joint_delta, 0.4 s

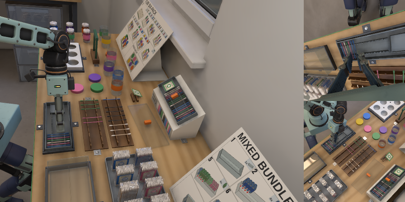R joints -99 -30 -59 138 -44 76 48, 295 18 51, 10 -32 -94, -26 91 -33, 16. Torso joints 135. Camera 480 -592 701, 13 77 -63, 98 -2 18

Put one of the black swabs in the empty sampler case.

R365591338393532467436495
